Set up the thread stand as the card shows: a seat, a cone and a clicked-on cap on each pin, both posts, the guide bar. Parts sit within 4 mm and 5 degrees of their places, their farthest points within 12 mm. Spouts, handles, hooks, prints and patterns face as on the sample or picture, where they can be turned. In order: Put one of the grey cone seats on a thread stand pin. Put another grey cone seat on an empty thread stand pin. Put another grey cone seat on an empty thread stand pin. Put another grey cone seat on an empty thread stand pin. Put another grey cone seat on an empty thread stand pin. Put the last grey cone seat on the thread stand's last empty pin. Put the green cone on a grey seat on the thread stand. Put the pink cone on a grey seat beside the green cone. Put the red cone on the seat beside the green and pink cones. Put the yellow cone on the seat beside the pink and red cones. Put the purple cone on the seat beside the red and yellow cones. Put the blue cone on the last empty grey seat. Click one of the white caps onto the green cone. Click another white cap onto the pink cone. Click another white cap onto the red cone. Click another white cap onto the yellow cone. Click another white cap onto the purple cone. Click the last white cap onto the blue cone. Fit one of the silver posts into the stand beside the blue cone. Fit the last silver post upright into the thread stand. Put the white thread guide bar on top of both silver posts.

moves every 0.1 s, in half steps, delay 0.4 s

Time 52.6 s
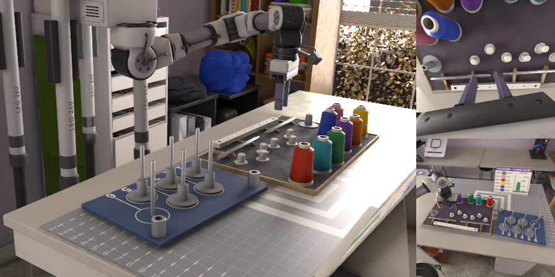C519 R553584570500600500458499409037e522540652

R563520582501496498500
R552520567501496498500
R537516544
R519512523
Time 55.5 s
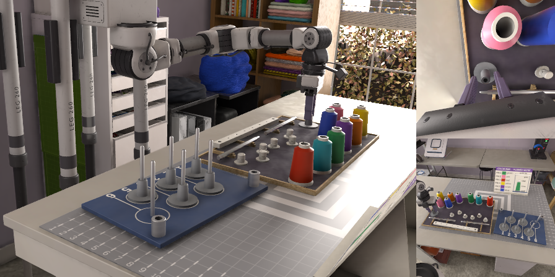C519 R578600601500600500464500407037e515552665

hold
hold
R500492500
R498480499
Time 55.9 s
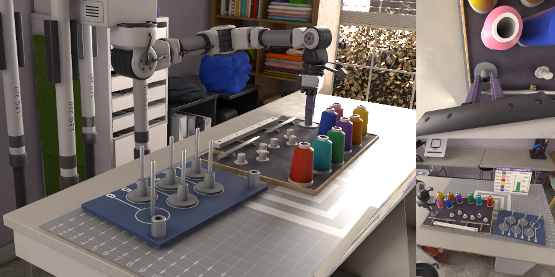C519 R578600601500600500464500407019e515552665

R493462489
R482442471
R469432450
R453438429
R443452414
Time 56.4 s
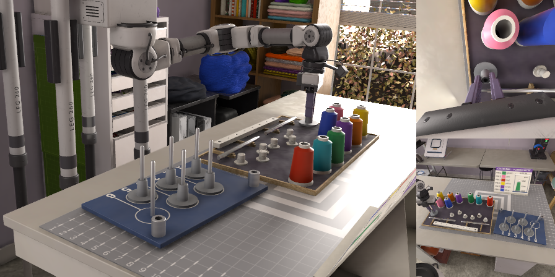C519 R578597601500600500464500407019e515551665

R440466408
R440474403
R438482402
R437484401499502502500
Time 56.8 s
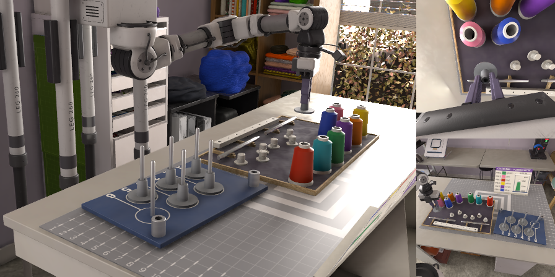C519 R571584590501600500465500407019e516544662

R436486403
R437486401
R438486402
R438486402
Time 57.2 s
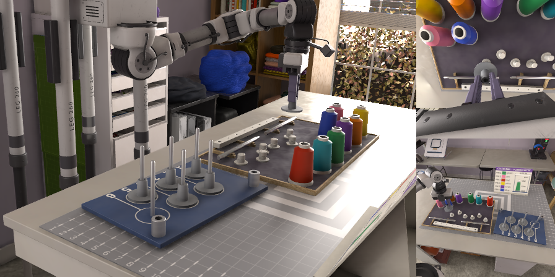C519 R558579570501600500464501407019e522539653

R437486404
R437488404e517472418
R437488404
R437486401
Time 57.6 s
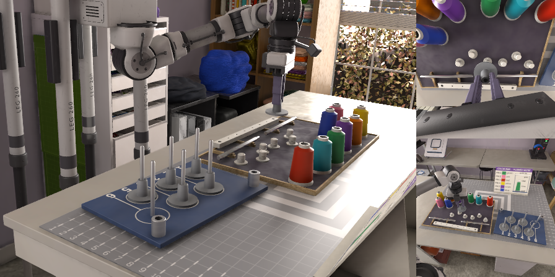C519 R545576550500600500464500407019e528535640

R437486401
R438486402
R437486404
R436486403
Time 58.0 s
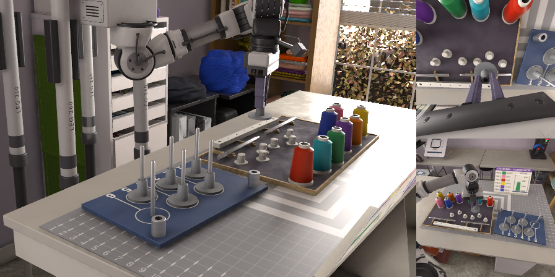C519 R532574530500600500464500407019e531529622

R436486403
R437486404
R437486404e480512394
R438486402e474518393
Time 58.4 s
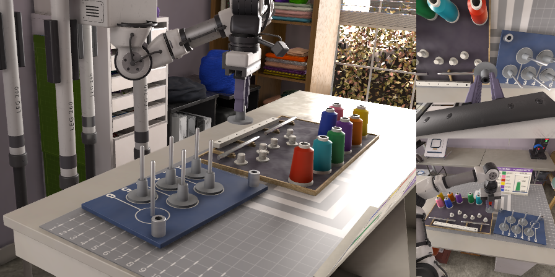C519 R519571511500600500464500407019e532525602

R438488402
R437488404
R436486403
R437488404
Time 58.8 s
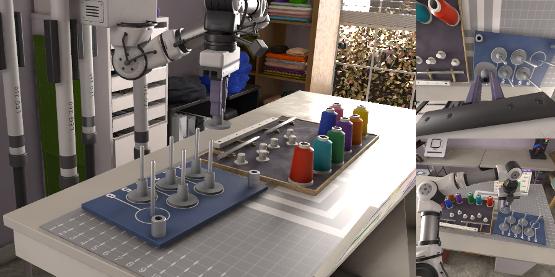C519 R506568491500600500464500407019e528524580

R438492402
R441498406
R446508414
R458516432
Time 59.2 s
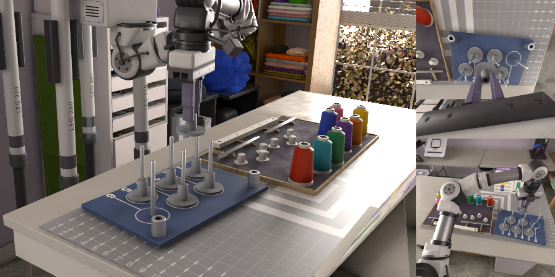C519 R492565471500600501464501407019e518525559

R475522460
R491518483
R499510495499500502500
hold
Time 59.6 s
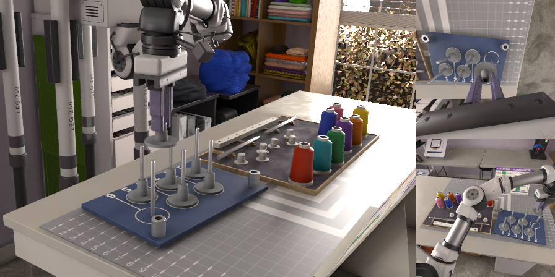C519 R480566453500600501464501407019e502527540

hold
hold
R503508499
R504516500
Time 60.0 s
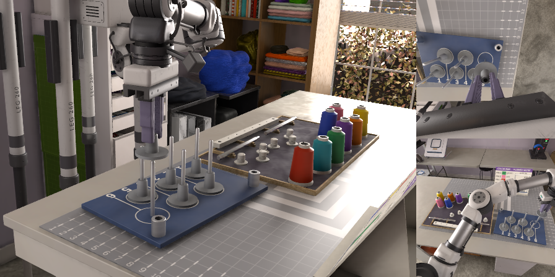C519 R478569449500600500464500407019e498529535

R503522499
R502522501
R500534500
R501548498
R501570498
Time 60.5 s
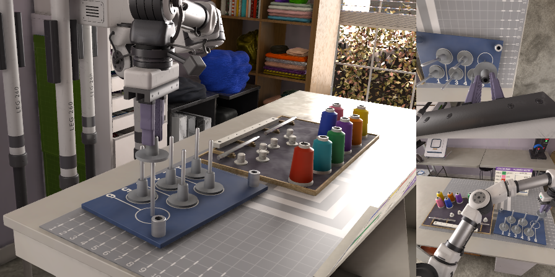C519 R479570449500600500464500407019e498530535

R503584499
R502586501
R500576500
R500556500
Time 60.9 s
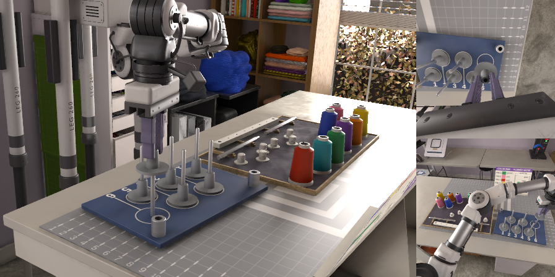C519 R479577449500600500464500407019e501533535

R500534500
R500514500
hold
hold
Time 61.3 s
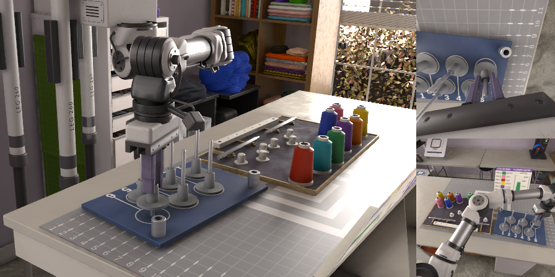C519 R479594449500600500464500407019e504541536

R501500498500500500515
hold
hold
hold
R500500500
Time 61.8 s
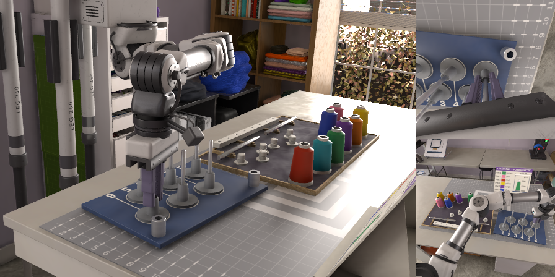C519 R479598449500600500464500407019e505543536

hold
R500498500
R500488500
R500472500
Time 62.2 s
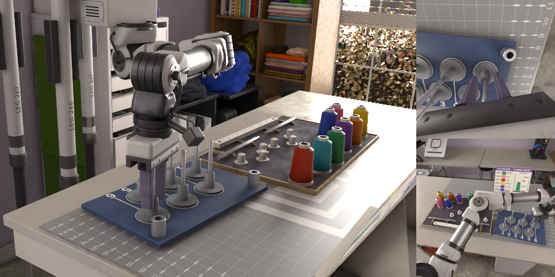C519 R479598449500600500464500407034e505543536

R499446502
R499422502
R504404505
R514400512
R534414529500498500500
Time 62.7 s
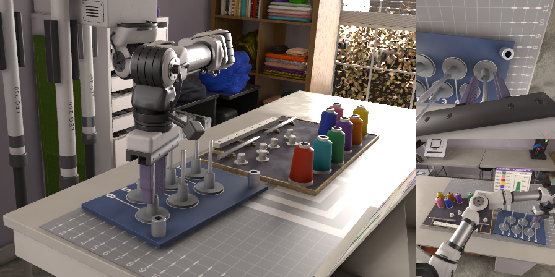C519 R479595449500600500464500407034e504542536

R557434544
R576458560
R584476567500498500523
R587494569
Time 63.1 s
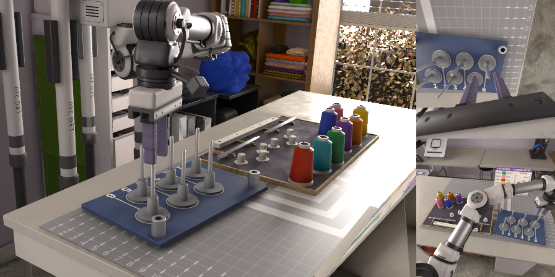C519 R480575450500600500464500407034e502534537

R589504570500498500500
R588510571e551494575
R588510571503498499500e544496576
R586510570501496498500
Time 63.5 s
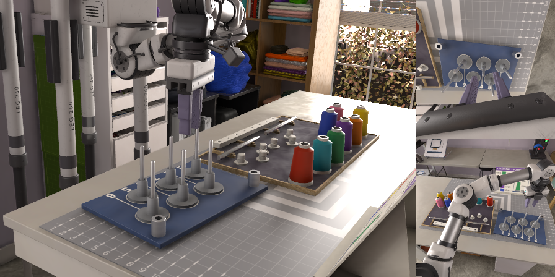C519 R496568462500600499465499406034e511528548

R589512570
R589512570500498500500
R588512571502498501500
R588512571502498501500
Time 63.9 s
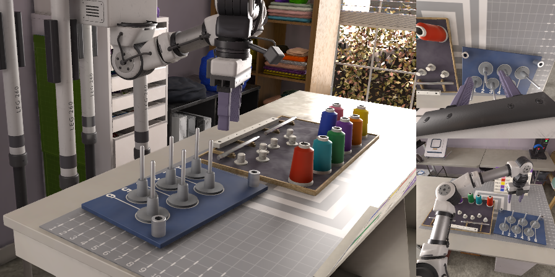C519 R514569477500600500467500406057e522527564

R588512571
R589512570500498500500
R589512570500496500500
R589512570
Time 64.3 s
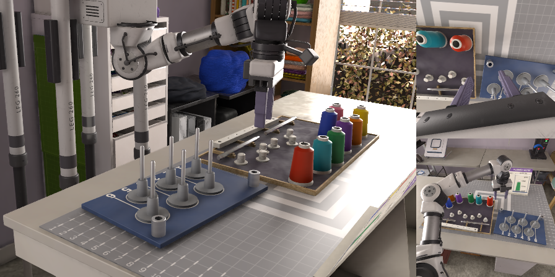C519 R533572491500600500468500405057e530529579

R586512570501498498500
R586512570501498498500
R587514569
R581516565500498500500
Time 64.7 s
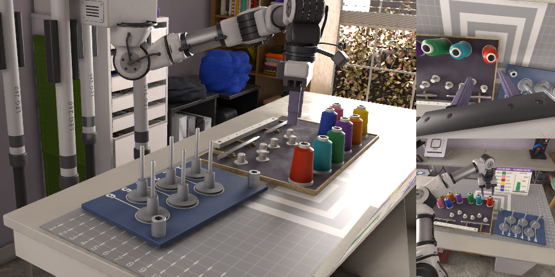C519 R551574505500600500470500405057e533532592

R571516557
R551514541500498500500
R530512524
R513508510
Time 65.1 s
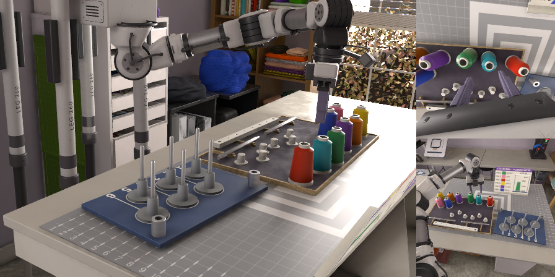C519 R569577520500600500471500404057e535535601

hold
hold
hold
R501510498
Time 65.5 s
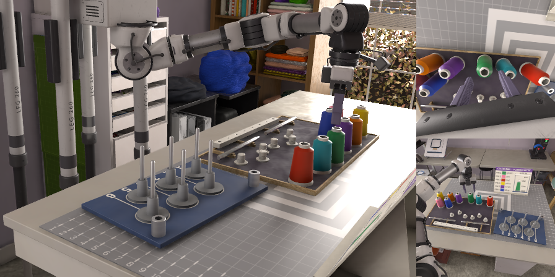C519 R578580527499600500472500404057e536537605

R501522498
R503540499
R503552499
R500548500
R500532500
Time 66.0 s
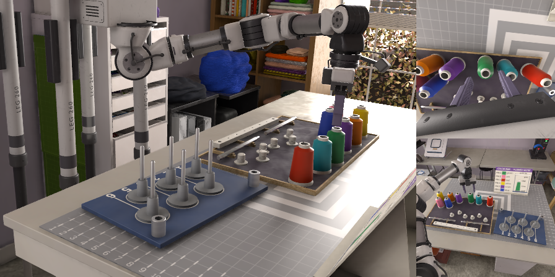C519 R579581527500600500472500404057e536537606

R500514500
hold
hold
R500500500500500500460
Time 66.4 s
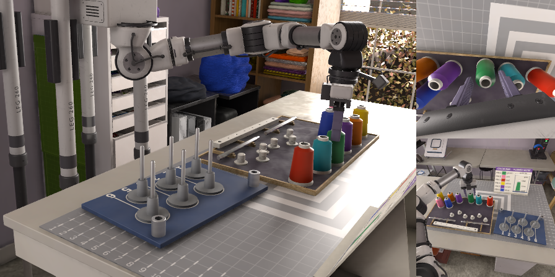C519 R579590527500600500472500404057e537542607

R500500500500500500460
R500500500500500500460
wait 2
R500500500500500500460
R500498500
R500488500
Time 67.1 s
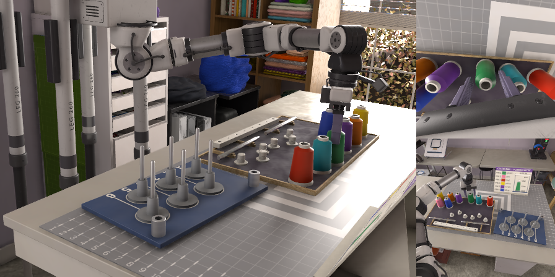C519 R579591527500600500472500404056e537543607

R500474500
R500448500
R500422500
R496402500
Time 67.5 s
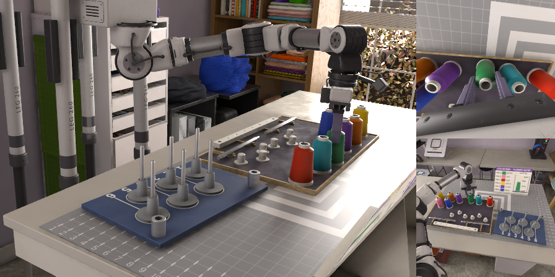C519 R579591527500600500472500404040e537543607

R490396497
R469404489
R446420481
R424440472
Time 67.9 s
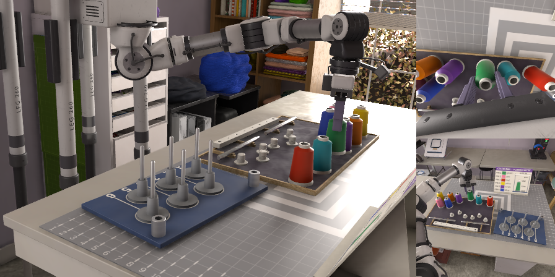C519 R579582527500600500472500404040e536538606

R408460468
R398478465
R396490464
R395498463e491480492
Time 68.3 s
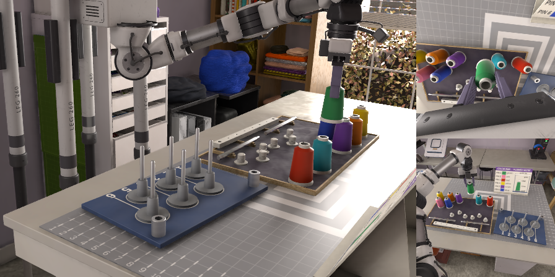C519 R573562525500600500472500404040e533529603

R395502463
R395504463
R396502461
R396504464
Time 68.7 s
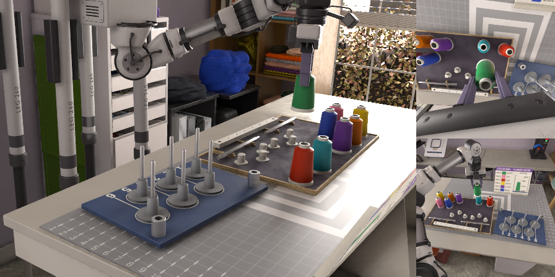C519 R553556518500600500472500404040e531524602

R396504464
R396504464e495500456
R396504464e499512446
R404508466e496510447
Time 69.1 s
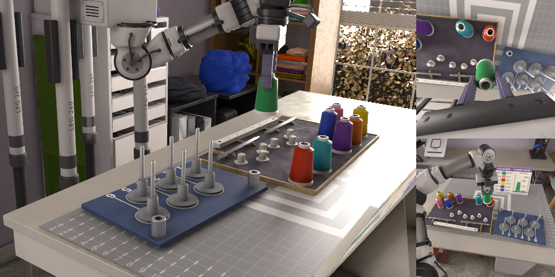C519 R532557511500600500472500404040e529521599

R417510471
R440510480
R463510488
R485506494
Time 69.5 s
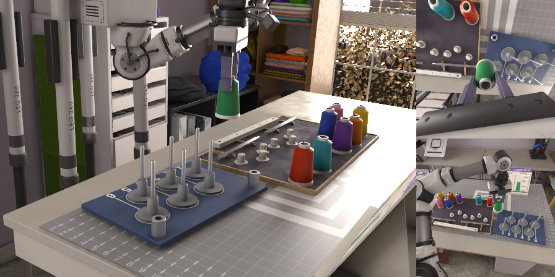C519 R510558503500600500472500404040e528520590

hold
hold
hold
R503512499
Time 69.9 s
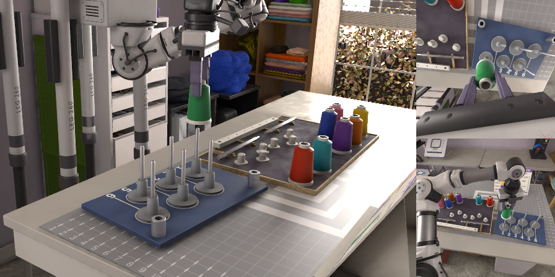C519 R497560499500600500472500404040e527520583

R504528500
R504554500
R503572499
R500580500
R500576500
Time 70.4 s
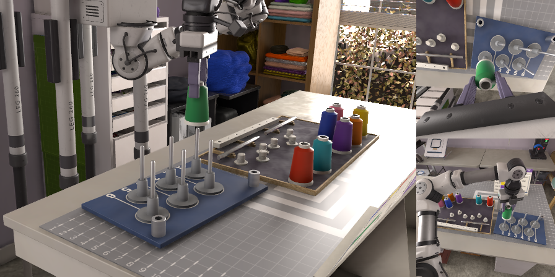C519 R497561499500600500472500404040e527521582

R500570500
R500560500
R500544500
R500530500
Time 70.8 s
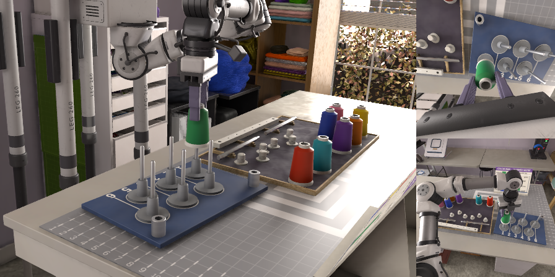C519 R497574499500600500472500404040e530526583

R500514500
hold
R500502500
hold
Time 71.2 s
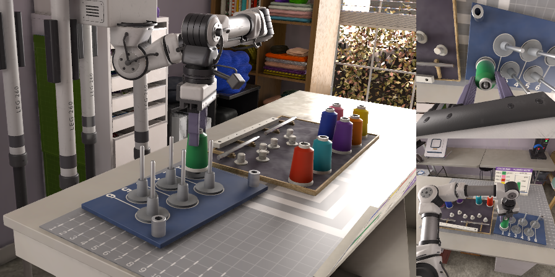C519 R497587499500600500472500404040e532532583

R500502500500500500515
hold
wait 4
R500496500
R500486500
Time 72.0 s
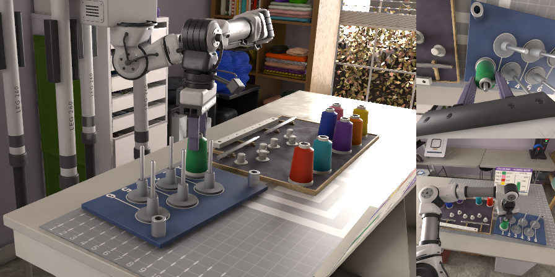C519 R497589499500600500472500404040e532533583

R502472501
R504448505
R514426512
R533424531
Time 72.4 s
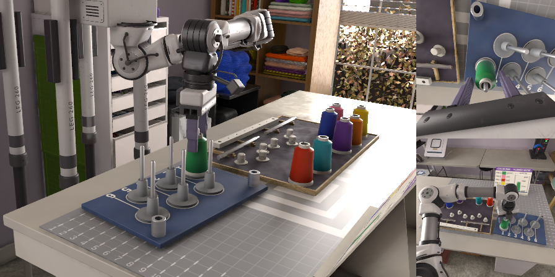C519 R497589499500600500472500404055e532533583

R554436551
R572458567500502500500
R582476575500502500503
R584492578503502499500
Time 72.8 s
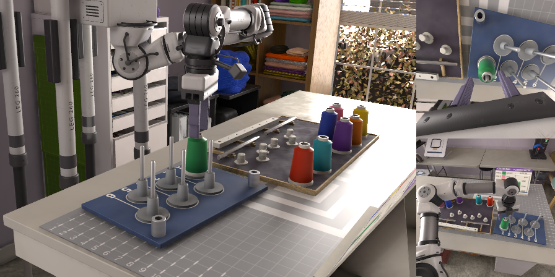C519 R498579500500600500472500404055e531529584

R584502578503502499500
R584508578500504500500e502520584
R584510578e498518584
R584510578
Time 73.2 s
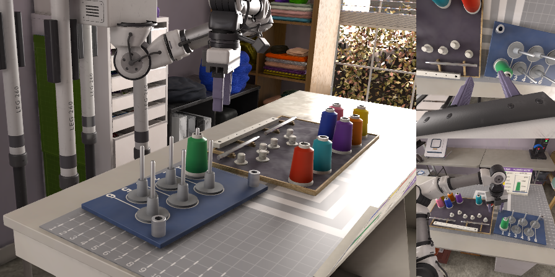C519 R512569512500600499471499404055e533527599

R584510578501502498500
R586512579
R584510578e483504562
R584510578502502501500e476486558
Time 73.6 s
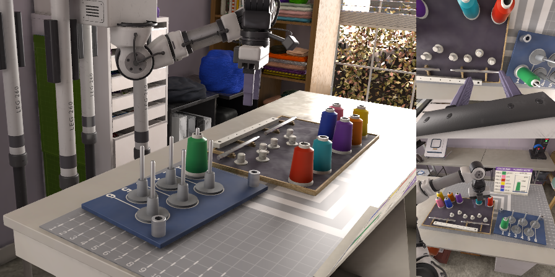C519 R529570528500600499469499405058e533531617

R584510578e478492550
R584510578501502498500
R584510578501502498500
R584510578
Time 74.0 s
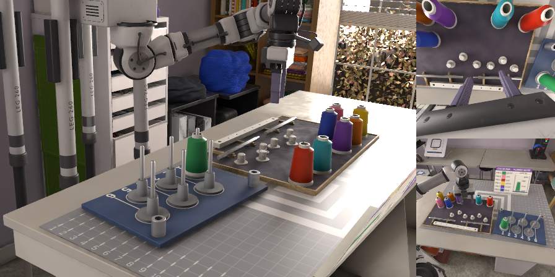C519 R547572544500600499468499405058e531535631

R585510577500502500500
R585512577
R582512577501502498500
R578514573501502498500
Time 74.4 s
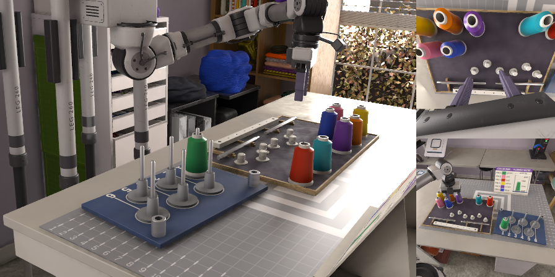C519 R564574560500600500467500406058e528536640

R569514565501502498500
R550514545
R529512526
R513508510
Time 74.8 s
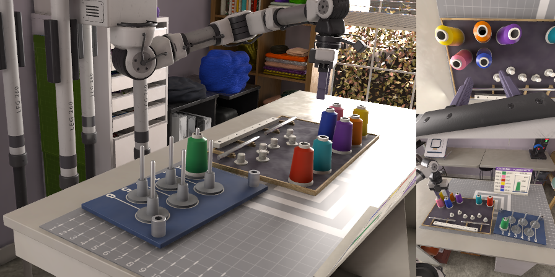C519 R582577575499600500465500406058e527539644

hold
R500500500
hold
R500500500
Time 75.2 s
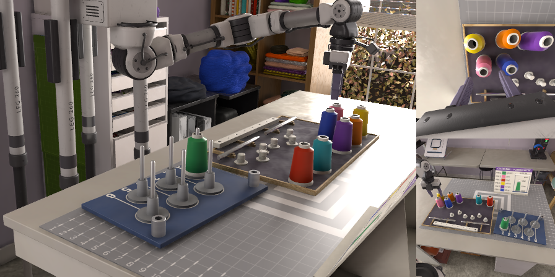C519 R592579585500600500464500407058e527541645

R501510498
R501522498
R501540498
R502550501
R500546500
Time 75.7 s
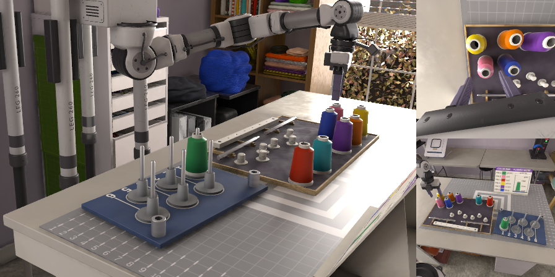C519 R593580586500600500465500407058e527541645

R500532500
R500516500
hold
hold
